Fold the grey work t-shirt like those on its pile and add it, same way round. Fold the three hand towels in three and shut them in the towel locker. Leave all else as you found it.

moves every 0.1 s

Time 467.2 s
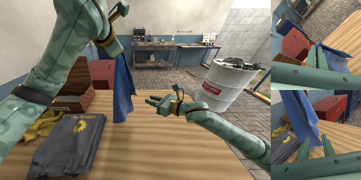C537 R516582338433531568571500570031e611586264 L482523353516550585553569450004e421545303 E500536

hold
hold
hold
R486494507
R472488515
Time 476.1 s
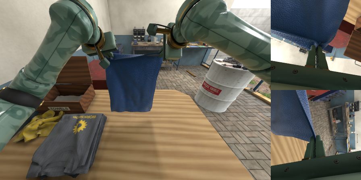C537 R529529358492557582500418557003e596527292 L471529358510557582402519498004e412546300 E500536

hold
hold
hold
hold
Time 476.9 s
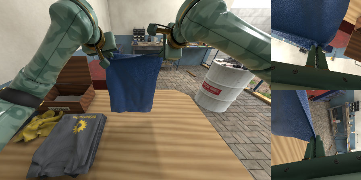C537 R529529358492557582500418557003e596527292 L471529358510557582402519498004e412546300 E500536

hold
hold
hold
hold
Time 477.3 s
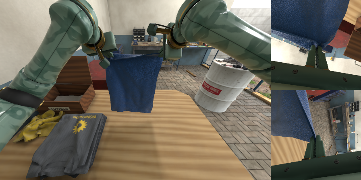C537 R529529358492557582500418557003e596527292 L471529358510557582402519498004e412546300 E500536

hold
hold
hold
hold
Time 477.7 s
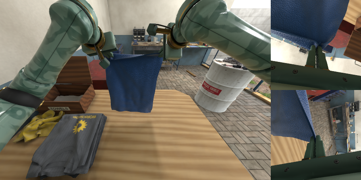C537 R529529358492557582500418557003e596527292 L471529358510557582402519498004e412546300 E500536

hold
hold
hold
hold
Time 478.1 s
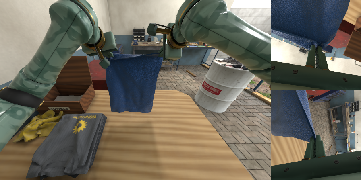C537 R529529358492557582500418557003e596527292 L471529358510557582402519498004e412546300 E500536

hold
hold
hold
hold
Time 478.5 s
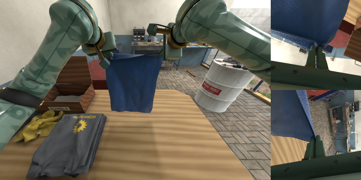C537 R529529358492557582500418557003e596527292 L471529358510557582402519498004e412546300 E500536

hold
hold
hold
hold
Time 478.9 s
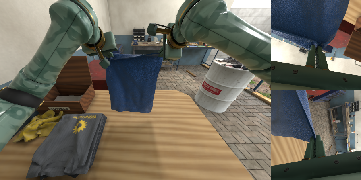C537 R529529358492557582500418557003e596527292 L471529358510557582402519498004e412546300 E500536

hold
hold
hold
hold
hold
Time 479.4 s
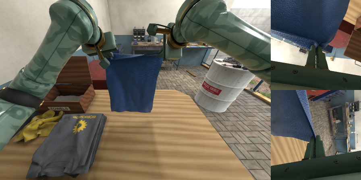C537 R529529358492557582500418557003e596527292 L471529358510557582402519498004e412546300 E500536

R500502514500501500500 L499507514
R500506528500502499500 L499514528500499501500
R499511528500502499500 L499519528
R500514518501502499500 L500520518500499501500
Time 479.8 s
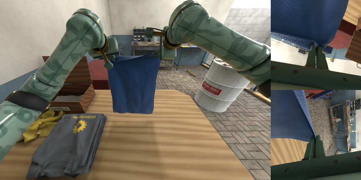C537 R529533367495558581501419558003e592529294 L471536368508558581402519497004e415550300 E500536

R500517503501501499500 L500521503
R501520492 L500523492
R501525486499500500500 L499526485499500501500
R500528482498500500500 L499527481498500501500
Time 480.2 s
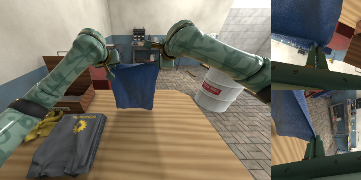C537 R529543364495558581501419558003e594534294 L471546365508558581402518497004e412557299 E500536

R501529476496500500500 L499528476496500501500
R501529470493500499500 L500528471493500501500
R501529466491500499500 L500529466491499501500e493510494
R501530463490500499500 L499530463490499500500
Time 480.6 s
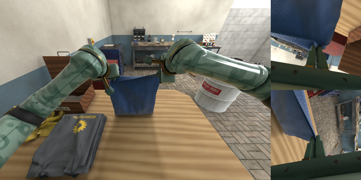C537 R529556352495565576500424565003e598537292 L471559352508565575402518495004e408563296 E500536

R501533460488500500500 L499533460488500500500
R500536458485500500500 L499535458485500501500
R501537458484501499500 L499535458484500501500
R501536459483501499500 L499535460484500501500
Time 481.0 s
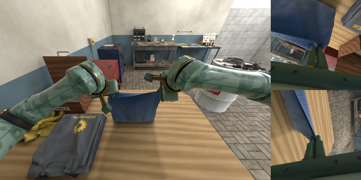C537 R529571334495579562501438579003e602538290 L470573335508579561402517492004e402563293 E500536

R501532463484500499500 L499532464484499501500
R501529467485500500500 L500529467484499501500
R501526470485500500500 L500526470485500501500e496502497
R500524472485500500500 L500524472486500500500
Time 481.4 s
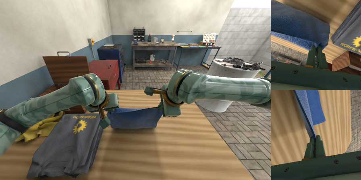C537 R529583321495590544501456590003e603540289 L470586322508590543402514489004e399563291 E500536

R500523474485500499500 L499523474486500500500
R500523475486500499500 L499523475486500501500
R500523476486500500500 L499523476486500501500
R501523476486500500500 L499523476486499501500
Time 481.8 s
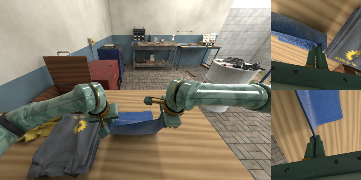C537 R528593311495597525501475597003e603543289 L470596311507597525402511486004e398566290 E500536

R501522477485500500500 L500523476486499500500
R500522478486500500500 L500522478486500500500
R500522479486500500500 L499523479486500500500e500515494
R500521480487500500500 L499521481487500501500
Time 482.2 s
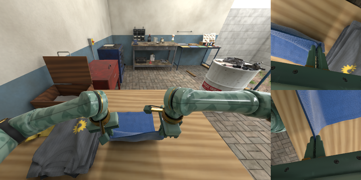C537 R529602302495600506501494600003e603547289 L470605302508600505402508484004e397570287 E500536

R500513488491500500500 L500513488492500501500
L500504495
L499500498499500500500
hold
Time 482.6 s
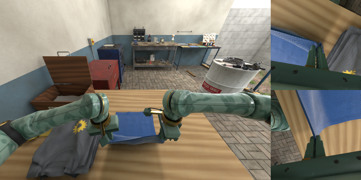C537 R528604300494600501501499600003e603550289 L470607300508600500402508484004e397572287 E500536

hold
hold
hold
hold
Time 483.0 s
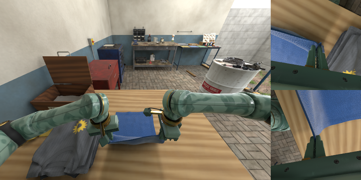C537 R528604300494600501501499600003e603550289 L470607300508600500402508484004e397572286 E500536

hold
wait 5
R499510500497500499500 L499510500497500501500
R498520502494500499500 L497521500494500502500
R498525506493500499500 L497524500493500502500
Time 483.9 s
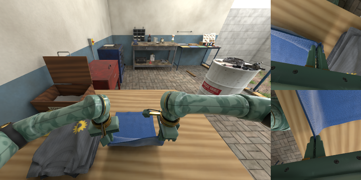C537 R528609300495600496501504600003e601552290 L470612300507600496402506484004e397575286 E500536

R498525509493500499500e491519502 L498523501493500502500
R498525513493500499500e490520502 L498521503493500501500
R498525518493500500500 L498520507493500500500
R498526524493500500500 L499520511493500500500
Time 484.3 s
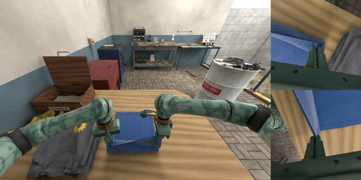C537 R527620306496599485501515599003e597560291 L469621302506599485401503483004e399580284 E500536

R498525527494500500500 L499519513494500501500
R498525527494500500500 L499517514494500501500
R498526526495500500500 L500515514493500500500
R498525526495500500500 L500514514493500500500e514508502
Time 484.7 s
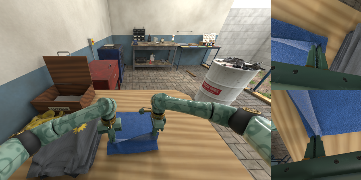C537 R527631316497597476501525597003e589567293 L469629308505597475401501483004e404583284 E500536

R498523525495500500500 L500512513494500500500
R498520522496500500500 L500510512495500500500
R499519520497500500500 L500509511495500501500
R499516518498500500500 L500507509496500501500
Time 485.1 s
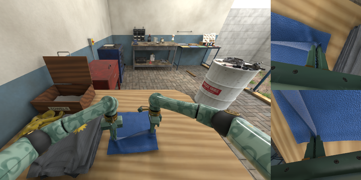C537 R526640326496595468501532595003e579572295 L469634313505594466401499483004e410585286 E500536

R500514515498500500500 L500506508496500500500
R500508509
hold
R501500501
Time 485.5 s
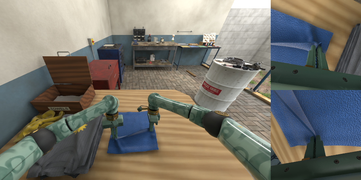C537 R525644330496594466500534594003e573573296 L469635315506593463401499483004e412586287 E500536

hold
L499500500
R501499501499500500517 L499500501500500501516
R501498503 L499499502
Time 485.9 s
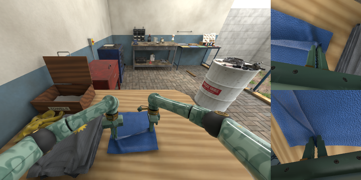C537 R526644330496594466500534594020e573573296 L469636315505593463402499483010e412586287 E500536

R500497505500500500515 L499497504500500500525
R499492507502500500500 L499494509502500500500
R500487509504500500500 L499490513504500500503
R500482510507500500500 L499487516506500500500
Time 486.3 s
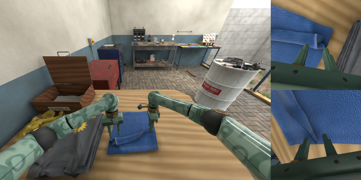C537 R526641333496595468500532595035e573572296 L469633319505594465402499483038e413584288 E500536

R501480509509501500505 L498486518508500500500
R500475509509501500500 L498485520510500500500
R501475508508500500500 L498487519509500500500
R500484505505500500500 L498491512506500500500
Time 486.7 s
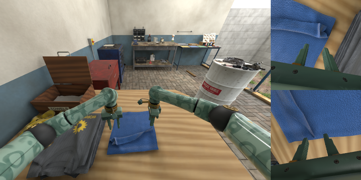C537 R526632337496598481501519598040e578567297 L468628327505597477402501483038e412581290 E500536

R500494501502500500500 L499496504502500500503
hold
hold
hold
hold
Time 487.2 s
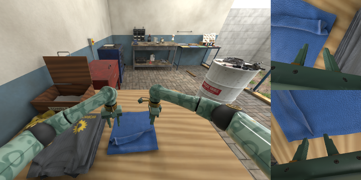C537 R526630338496598483501517598040e579566297 L468627328505598479402502483041e412581290 E500536

L506501487503506500506
L511503474506512501513
L512504470508514501500
L511505472507514500506e497514489
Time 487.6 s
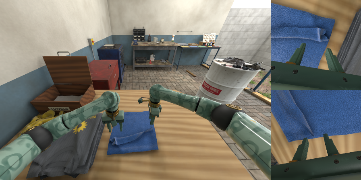C537 R526630338496598483501518598040e579566297 L471628320502599486400502497054e410584287 E500536

R500500500 L510507474507515500500e499515489
L509508475507513501505e499514490
L509512475506508501500
L509515475504503500505
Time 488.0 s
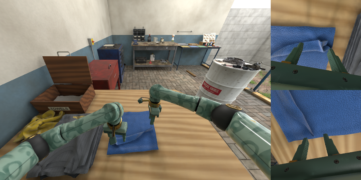C537 R526630338496598482501518598040e579566297 L475631309500600496401500514065e409590282 E500536

L507519478503501500500
L505522484503500500500
L503524492
L501523500
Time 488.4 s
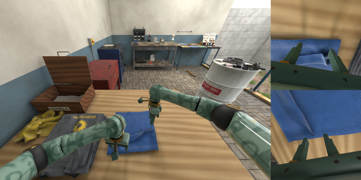C537 R526630338496598483501517598040e579566297 L477641302500600500401500515070e410597276 E500536

L500516511
L499508521e508504499
L498503527
L498501528
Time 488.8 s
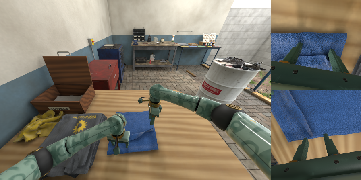C537 R526630338496598483501517598040e579566297 L477646310500600500401500515070e413599276 E500536

L498500529
L498499528
L499500527
L499500526
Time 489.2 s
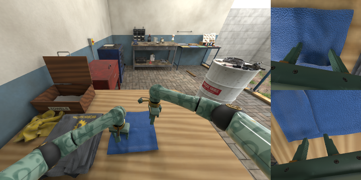C537 R526630338496598483501517598040e579566297 L477646323500600500401500515070e418596280 E500536

L499500524
L499499524
L499499522
L498499520500500500496
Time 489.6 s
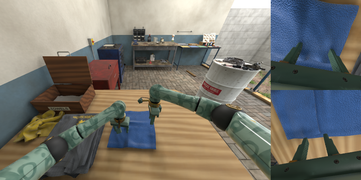C537 R526630338496598483501517598040e579566297 L476646333500600500401500515070e422594284 E500536

L498494518
L498487517501500499494
L498478515
L497475512
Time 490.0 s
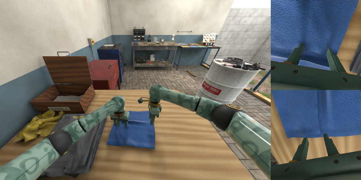C537 R526630338496598483501517598040e579566297 L475641340501600500401501515060e425590288 E500536

L498483507
L499493502
hold
hold
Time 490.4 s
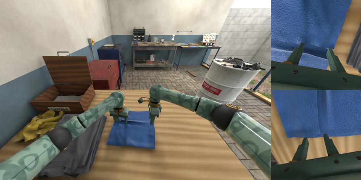C537 R526630338496598483501518598040e579566297 L475637342500600500401500515060e424587289 E500536

hold
B503500500
B508502499
B512503498
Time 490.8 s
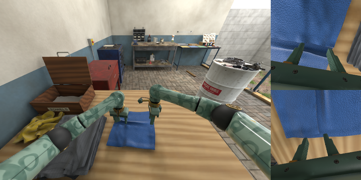C537 R526630338496598483501517598040e579566297 L475636342500600500401500515060e424588289 E500536

B516504497
B519505497
B520505496
B519504497
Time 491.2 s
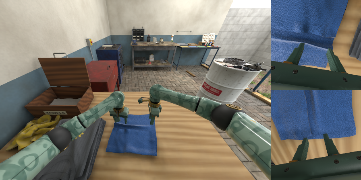C537 R526630338496598483501518598040e579566296 L475637342501600500401500515060e425587288 E500536

B516504497
B512503498
L500499499 B507502499
hold
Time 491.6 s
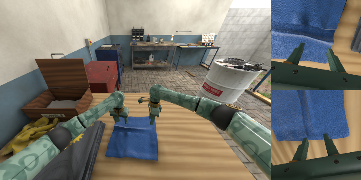C537 R526630338496598482501518598040e579566297 L475637342500600500401500515060e425587289 E500536

hold
hold
hold
hold
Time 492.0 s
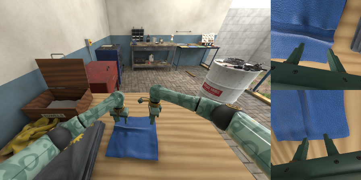C537 R526630338496598483501518598040e579566297 L475637342500600500401500515060e424587289 E500536

R501500503501500500500 L498499502500492500500
R503501506502500499500 L497499504500485500497
R503502508502499499500 L496499505500482500500
R502502509502499499500 L497500505500482500500
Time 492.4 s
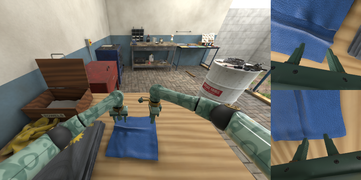C537 R527631341497599485500515599040e578566297 L474637344501600500400501494057e425587290 E500536

R502502508502500500500 L496499505500482501500
R503502507502500500500 L496499504500482501497
R504503507503499499500 L497499504500482500500
R503503507503499499500 L497500505500482500500
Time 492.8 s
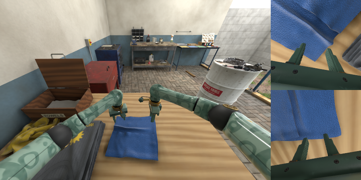C537 R528632344498599488500512599040e577566297 L472636346500600500405500468054e425586290 E500536

R502503507502500499500 L496500505500482500500
R502503507502500499500 L496500504500482500497
R502504507502500500500 L496499504500482501500
R502504506503499500500 L497499504500482501500
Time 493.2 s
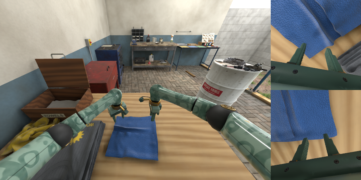C537 R529634347499600490500510600040e576567298 L471637348500600499418500443051e425585291 E500536

R503504506503499499500 L497499504501483500500
R503504506502500499500 L497499504501482500497
R502504506502500499500 L497500504500482500500
R502504506502500500500 L497501505500483500500
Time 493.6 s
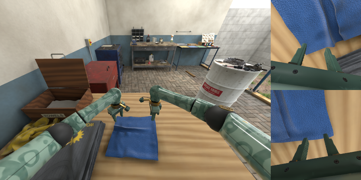C537 R530636350500600494499507600040e574568297 L469637350500600500436500424048e426584292 E500536

R502504505502500500500 L497502504500483501500
R502504505502500500500 L497502504500483501497
R502505505502500500500 L497503503500483500500
R502505505502500500500 L497504503500483500500
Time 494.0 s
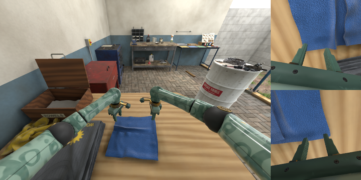C537 R531638352500600496499504600040e573569297 L468638352500600500457500410045e427584292 E500536

R501506505 L497505504500483500500
R501506505502500500500 L497505504500482500497
R501507504 L497506503500482500500
R502506504502500500500 L497506503501483500500
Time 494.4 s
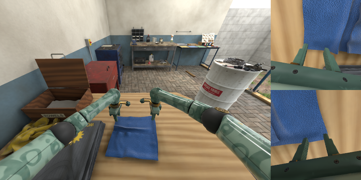C537 R532641354500600498499502600040e572570297 L467641354500600499482499402042e428584292 E500536

R502506504502500500500 L497506503501483500500
R502506504502500500500 L498506503500484500500
R501504502 L499504502500490501500
L500500501500496500497
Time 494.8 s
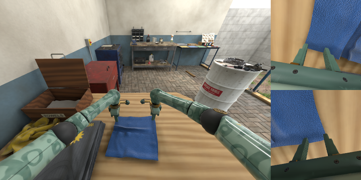C537 R533644356500600500499500600040e571571297 L466643355500600500501500400042e429584292 E500536

L500499500500499500497
L499499499
hold
hold
hold
